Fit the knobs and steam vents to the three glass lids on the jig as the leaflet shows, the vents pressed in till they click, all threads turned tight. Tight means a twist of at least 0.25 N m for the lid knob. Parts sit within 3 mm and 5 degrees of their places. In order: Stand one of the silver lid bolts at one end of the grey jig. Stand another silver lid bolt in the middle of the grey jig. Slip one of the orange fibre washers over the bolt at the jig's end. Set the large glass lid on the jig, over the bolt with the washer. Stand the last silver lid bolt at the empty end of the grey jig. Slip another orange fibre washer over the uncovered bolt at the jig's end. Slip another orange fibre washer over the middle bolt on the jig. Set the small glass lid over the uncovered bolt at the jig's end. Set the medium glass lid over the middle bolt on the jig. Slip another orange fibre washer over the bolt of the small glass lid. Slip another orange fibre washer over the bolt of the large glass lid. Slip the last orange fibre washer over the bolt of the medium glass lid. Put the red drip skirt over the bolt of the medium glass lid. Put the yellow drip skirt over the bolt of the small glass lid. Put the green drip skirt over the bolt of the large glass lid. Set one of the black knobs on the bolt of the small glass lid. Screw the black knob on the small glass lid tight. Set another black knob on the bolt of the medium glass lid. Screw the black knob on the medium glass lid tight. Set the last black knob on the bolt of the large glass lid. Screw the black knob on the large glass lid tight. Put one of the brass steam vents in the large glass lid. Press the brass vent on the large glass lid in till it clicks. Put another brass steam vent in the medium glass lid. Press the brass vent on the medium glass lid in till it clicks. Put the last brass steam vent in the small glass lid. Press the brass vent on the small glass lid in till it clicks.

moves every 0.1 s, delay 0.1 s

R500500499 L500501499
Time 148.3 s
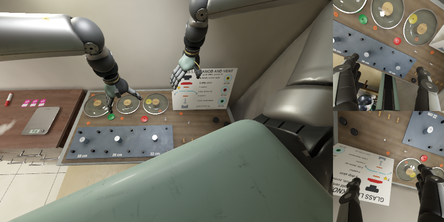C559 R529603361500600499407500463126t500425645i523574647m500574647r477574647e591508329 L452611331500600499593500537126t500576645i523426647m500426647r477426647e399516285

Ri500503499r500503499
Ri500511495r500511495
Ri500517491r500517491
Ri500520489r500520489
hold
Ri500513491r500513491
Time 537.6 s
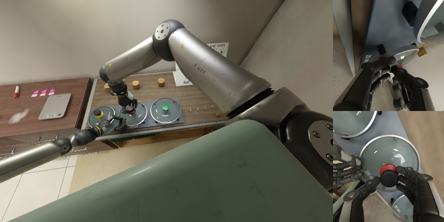C558 R444654349500600501534499594040t500473645i523526647m500530647r477525646e506542334 L431663331551557564450459576000t500514642i523506642m500497645r477499646e363571237

Lt500482491i500502499m500510496r500508496
R501500500500501500500t500518494i500491498m500482496r500491498 L502503501t500491496i500498501m500506498r500501500
R501500500500504500500t500517494i500491498m500479495 Lt500499499i500494503m500503500r500495503
R501500501500508501500t500517494i500490498 Lt500505501i500491504m500500501r500491504
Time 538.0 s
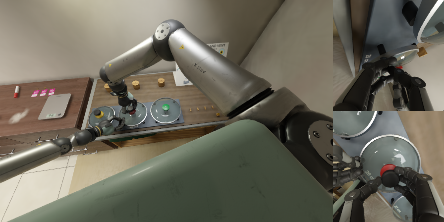C559 R444654349500600500535500594036t500477643i523521645m500531647r477518644e506542334 L431663331551557564450459576000t500507640i523508641m500496645r477508641e363571237

R501500501500517501500t500518494m500478495r500497500 Lt500508503i500492504m500498502r500492504
R501501500500534500500 Lt500506502
R500501500500548500500
R500501501500553501500 Lt500495498i500496502m500502500r500502499
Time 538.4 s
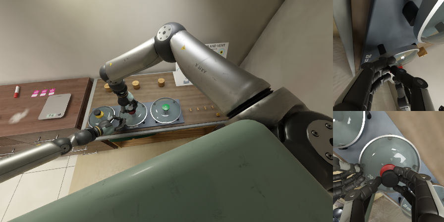C558 R443654349500600501560500580035t500477644i523520645m500530647r477516644e507544335 L431663331551557564450459576000t500514642i523506642m500497645r477500645e363571237

R500501501500554501500 Lt500484493i500501500m500507497r500507496
R500501501499555500500 Lt500478489i500504498m500511495r500511494
R500501502499554500500 Lt500482491i500502499m500509496r500508496
R501501502500554501500 Lt500490495i500498501m500506498r500501499
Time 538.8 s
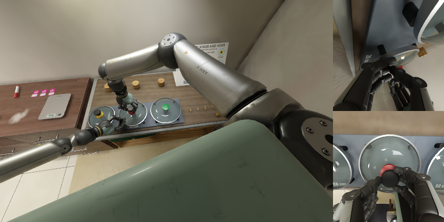C559 R443654349500600500599500512035t500477644i523520645m500529647r477516644e509551336 L431663331551558564450459576000t500509641i523508641m500498645r477505643e363571237

R501501502500553501500e503506501 Lt500498499i500494503m500503500r500495503
R502501502500554501500 Lt500505501i500491504m500500501r500491504
R502501502500555500500e500500499 L502504501t500507502i500491504m500497502r500492504
R502501502500554500500e498497499 L502504501t500506502i500492504
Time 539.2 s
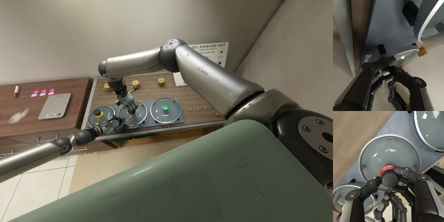C558 R443653350500600500577500436035t500477644i523520645m500529647r477516644e510555337 L431663331551557564450459576000t500510641i523506642m500497645r477504643e363571237

R502501501500553500500e500498499
R502501501500554501500e502500501 Lt500495498i500496502m500502500r500502499
R503501501500555501500e501500502 L502503501t500484493i500501500m500507497r500507496
R503501501500554501500e500498502 Lt500477489i500504499m500511496r500511495
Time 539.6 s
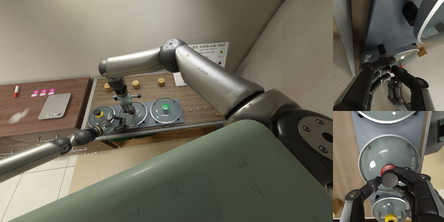C558 R443653351500600500506500400035t500477644i523520645m500530647r477516644e510554337 L431663331551558564450459576000t500515642i523506642m500497645r477499645e363571237

R503501501500554500500e501500500 Lt500482491i500502499m500510496r500508496
R503501500500554500500e501500500 Lt500491496i500499501m500506498r500501500
R503501500500554500500e500498500 L503504501t500498499i500495503m500503500r500495503
R503501500500554500500e501500500 Lt500505501i500491504m500500501r500492504
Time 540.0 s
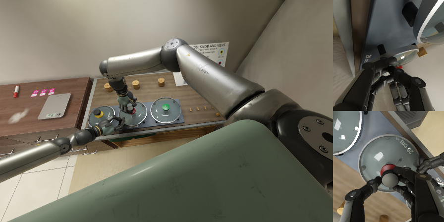C558 R444653351500600500431500427035t500477644i523520645m500530647r477516644e511554337 L431663332551557564450459576000t500508640i523508641m500497645r477508641e363571237

R503501499501554500500e501499500 Lt500507502i500491504m500497502r500492504
R502501499501554500500e500498500 L502503501t500506502
R502501499500554501500e501501500 Lm500497502e500500502
R502501499500555501500e502500500 Lt500495498i500496503m500502500r500502499
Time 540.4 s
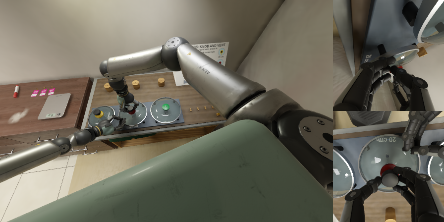C558 R444652350500600501400500499035t500477644i523520645m500529647r477516644e511553338 L431661331551557564450459576000t500514642i523506642m500497645r477500645e363570237

R502501499500555500500e499497498 Lt500484493i500501500m500508497r500507496
R501501499500554500500e497502499 Lt500477489i500505498m500512495r500511494
R501501499500546500500 Lt500482491i500503499m500510496r500508496
R501501500500526501500 Lt500491496i500499501m500506498r500501500
